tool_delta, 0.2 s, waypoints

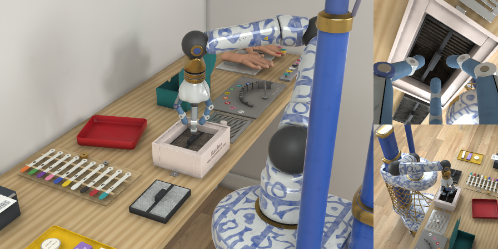R 5 702 1319, -4 99 13, 87 9 -49, 38, tips 0 -27 147, 23 14 147, -23 14 147. Base. Camera 815, -1 47 88, 100 2 0

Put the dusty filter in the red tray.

R493500503491491498501t500499500i500500500m501499500 B501500500
